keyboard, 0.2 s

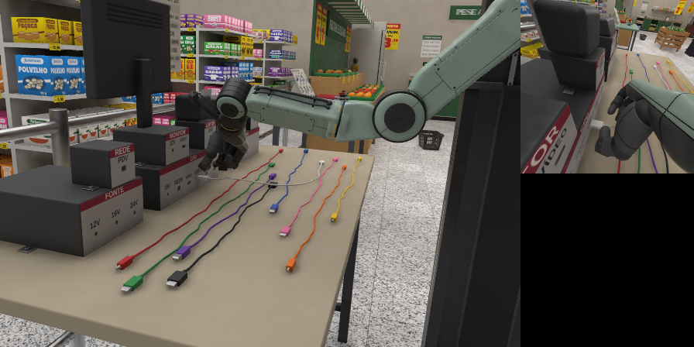R -120 281 1091, -45 88 14, 40 6 91, 16, tips 23 31 129, 23 82 130, 7 53 90, -13 48 80. Base. Camera 341, 1 25 97, 100 -4 0

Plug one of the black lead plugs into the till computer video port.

> d14 r17 s19 q4 x1 index 0 -1 0
